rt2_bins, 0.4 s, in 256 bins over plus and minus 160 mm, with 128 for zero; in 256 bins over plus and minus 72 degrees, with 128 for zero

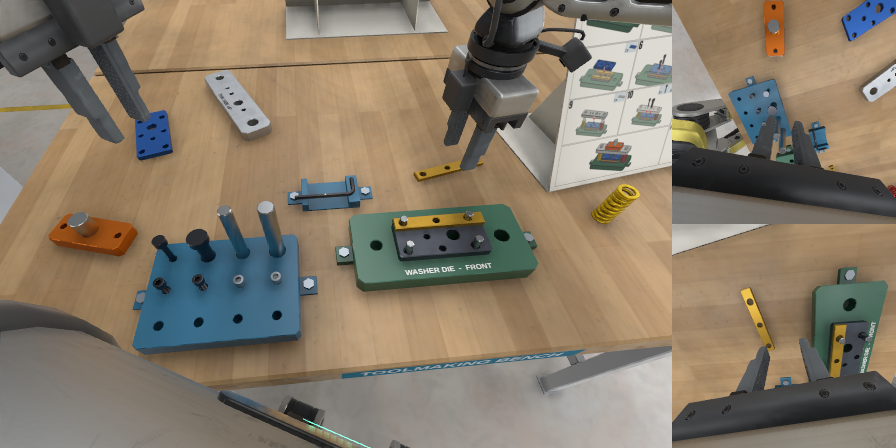R 506 -19 89, -1 -1 -100, -83 -56 1, 42. L 281 300 216, 0 0 -100, 100 -7 0, 24. Base. Head 20 54. Camera 108 25 405, 55 20 -81, 34 -94 0

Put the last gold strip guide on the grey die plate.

0 161 127 102 128 127 135 156 128 128 128 128 128 128 200 128 128 128 128 128
